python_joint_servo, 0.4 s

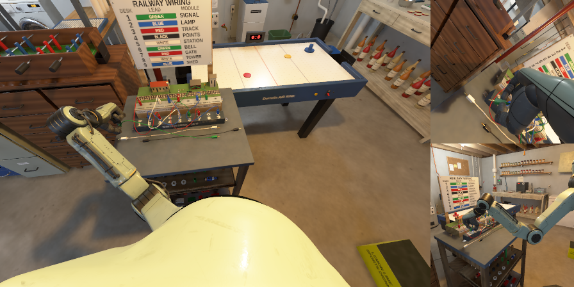R joints -63 38 97 -37 -99 15, 489 523 123, 25 -17 -95, 89 44 16, 0, tips 22 42 128, 24 68 131, 8 54 75, -14 52 67. Torso joints 548. Base. Camera 101 15 668, 57 12 -81, 20 -98 0
arm.servo_j([-1.100, 0.663, 1.684, -0.648, -1.721, 0.261])
arm.gripper.move(0.000)
arm.move_thumb(0.022, 0.042, 0.128)
arm.move_index(0.024, 0.068, 0.131)
arm.move_middle(0.008, 0.054, 0.075)
arm.move_ring(-0.014, 0.052, 0.067)
torso.move(0.548)
base.move(0.000, 0.000, 0.000)

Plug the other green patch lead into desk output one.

arm.servo_j([-1.068, 0.747, 1.508, -0.808, -1.610, 0.047])
arm.move_thumb(0.025, 0.061, 0.118)
arm.move_index(0.028, 0.050, 0.118)
arm.move_middle(0.008, 0.054, 0.076)
